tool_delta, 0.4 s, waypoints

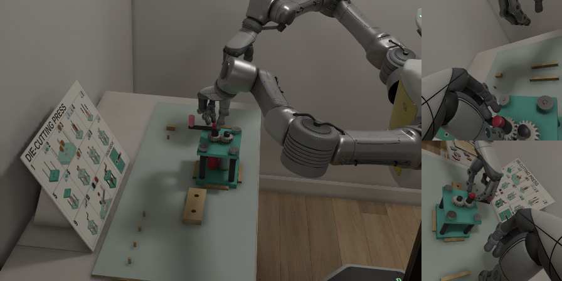R 125 726 1615, 0 100 -1, -72 0 -69, 29, tips 15 28 134, 26 74 135, 7 74 135, -11 44 71. L 52 776 1399, 1 100 4, 56 3 -83, 23, tips 15 -31 135, 26 -70 136, 7 -70 135, -11 -43 70. Base. Camera 958, 3 51 86, 100 -5 0

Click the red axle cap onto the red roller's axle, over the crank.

R500500500500500500501t500500500i500500500m500499501r500500500 L497506487500500500499t500500500i500500500m500500500r500500501 B500500500
